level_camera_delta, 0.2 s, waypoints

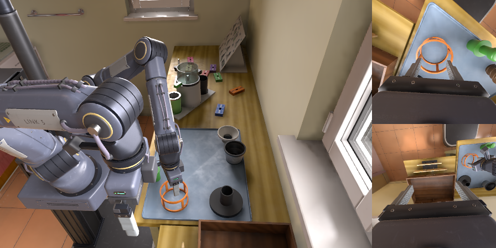R -111 431 281, 0 100 0, 7 0 100, 110. L -85 803 586, 0 100 0, -37 0 93, 64. Base. Camera 909, -3 65 76, 100 5 0

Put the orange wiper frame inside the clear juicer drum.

R500500500500500500500 L499516501 B500500500
